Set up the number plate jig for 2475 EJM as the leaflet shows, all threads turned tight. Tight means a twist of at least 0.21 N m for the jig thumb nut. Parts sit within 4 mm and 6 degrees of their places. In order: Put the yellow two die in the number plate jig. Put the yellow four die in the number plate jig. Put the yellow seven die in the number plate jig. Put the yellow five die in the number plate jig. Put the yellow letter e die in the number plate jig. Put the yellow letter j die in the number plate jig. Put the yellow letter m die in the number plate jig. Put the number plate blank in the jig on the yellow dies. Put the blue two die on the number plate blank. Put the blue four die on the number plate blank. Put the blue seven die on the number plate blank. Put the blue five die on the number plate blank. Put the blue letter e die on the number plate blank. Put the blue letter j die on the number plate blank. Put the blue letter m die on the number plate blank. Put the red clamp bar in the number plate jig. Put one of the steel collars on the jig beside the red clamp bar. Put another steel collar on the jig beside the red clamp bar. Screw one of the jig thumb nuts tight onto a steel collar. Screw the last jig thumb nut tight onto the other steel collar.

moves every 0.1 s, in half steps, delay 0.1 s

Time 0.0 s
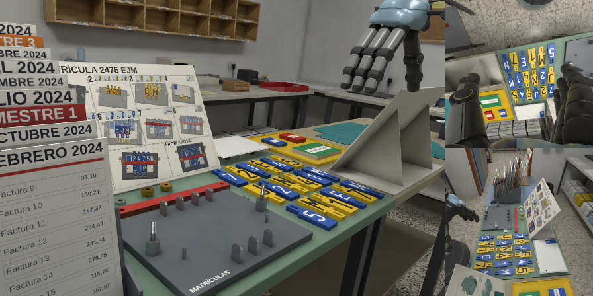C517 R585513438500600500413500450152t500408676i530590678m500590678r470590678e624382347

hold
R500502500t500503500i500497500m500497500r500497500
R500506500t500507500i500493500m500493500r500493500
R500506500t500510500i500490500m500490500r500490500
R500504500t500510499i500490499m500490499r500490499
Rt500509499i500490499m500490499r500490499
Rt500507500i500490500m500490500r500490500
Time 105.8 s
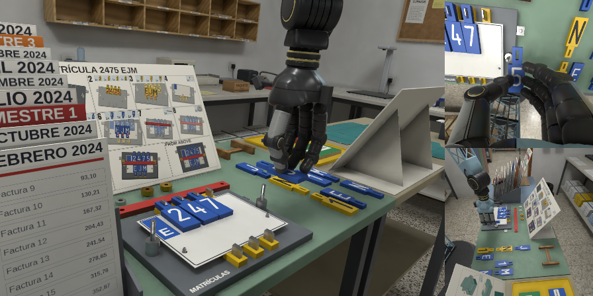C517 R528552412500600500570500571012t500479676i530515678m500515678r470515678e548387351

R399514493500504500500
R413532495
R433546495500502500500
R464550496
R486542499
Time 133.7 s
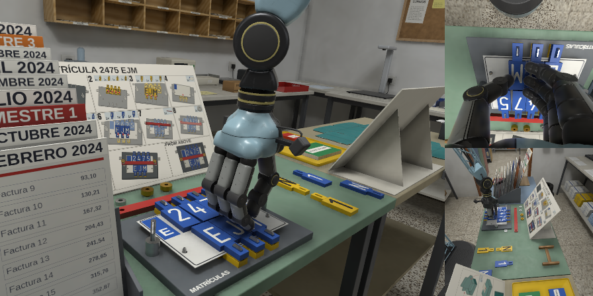C517 R512569388500600500427500432020t500477676i530521678m500521678r470521678e558395374

R494486507500506500500t500505499m500497500
R484476517500514500500t500501500i500499500m500499500r500500501
R465474537500536500500t500502500i500499500m500499500r500499500
R449480552500560500500t500499500
R441488560500578500500
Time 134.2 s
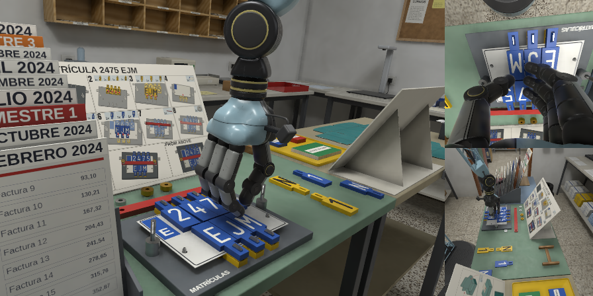C517 R506564395500600500412500452015t500480676i530519678m500519678r470520678e558394373

R441492562500586500500r500499500
R443494561502588500500
R444496559502588500500
R442498558502588500500
R441502560502586500500
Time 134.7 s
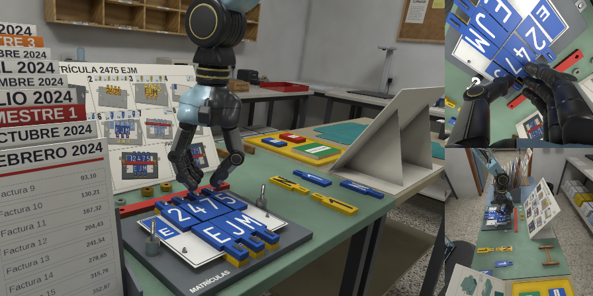C517 R489562412500600500406500535016t500479676i530519678m500519678r470519678e547401372

R441508562502582500500
R444518557502572500500
R460528542502550500500
R478534524502528500500
R494524509
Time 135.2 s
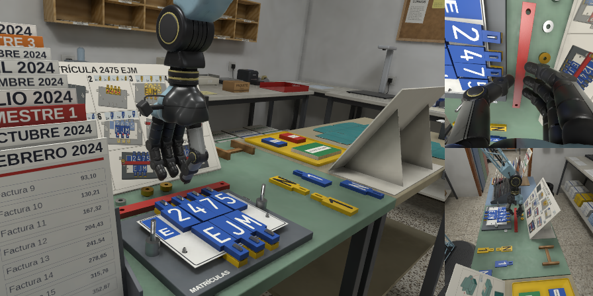C517 R479568423501600500433501574016t500479676i530519678m500519678r470519678e535412372

R500508502502502502500
hold
hold
R502512500
R502522500502500500500
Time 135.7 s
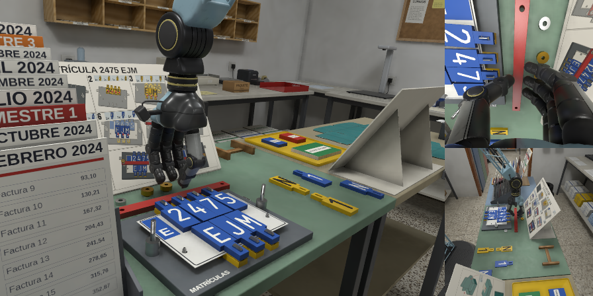C517 R479569423500600500433500574016t500479676i530519678m500519678r470519678e535413373

R502528500
R500526500
R500520500
R500514500t500501500i500499500m500499500r500498500
R500510500t500504500i500495500m500495500r500495500
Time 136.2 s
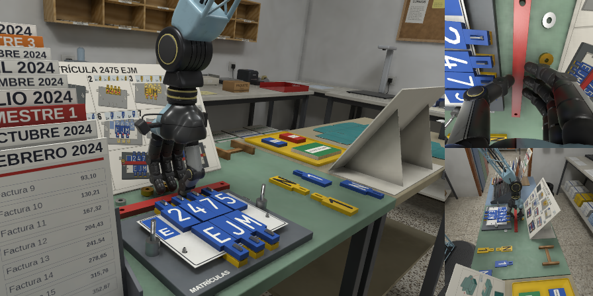C517 R479575423500600501433499574015t500480676i530518678m500518678r470518678e533416374

R500508498
R500504500t500504500i500495500m500495500r500495500
Rt500504500i500495500m500495500r500495500
Rt500505500i500495500m500495500r500495500
Ri500494500m500495500r500495500
